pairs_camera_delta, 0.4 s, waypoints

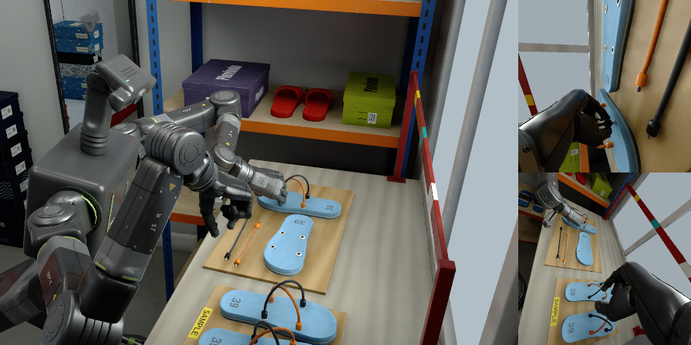R -66 99 926, -3 89 46, 73 -30 62, 11, tips 15 29 124, 15 65 125, 6 44 74, -10 40 66, -21 39 60. L 57 75 1435, 39 33 86, -86 -22 47, 3, tips 12 -34 124, 18 -59 126, 7 -45 63, -10 -43 56, -22 -41 51. Base. Camera 766, 3 -89 -45

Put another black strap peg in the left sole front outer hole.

R: position x=+0 y=+0 z=+0 grip=-1 thumb thumb_x=+0 thumb_y=+0 thumb_z=+0 index index_x=+0 index_y=+0 index_z=+0 middle middle_x=+0 middle_y=+0 middle_z=-1 ring ring_x=+0 ring_y=+0 ring_z=+0 little little_x=+1 little_y=+0 little_z=-1 | L: position x=+0 y=+0 z=+1 rotation rx=+0.0 ry=-0.1 rz=+0.1 grip=+6 thumb thumb_x=+0 thumb_y=+4 thumb_z=+0 index index_x=-1 index_y=-3 index_z=-1 middle middle_x=+0 middle_y=+0 middle_z=+0 ring ring_x=+0 ring_y=+0 ring_z=+1 little little_x=+1 little_y=+0 little_z=+1 | base forward=+0 left=+0 turn_left=+0.0
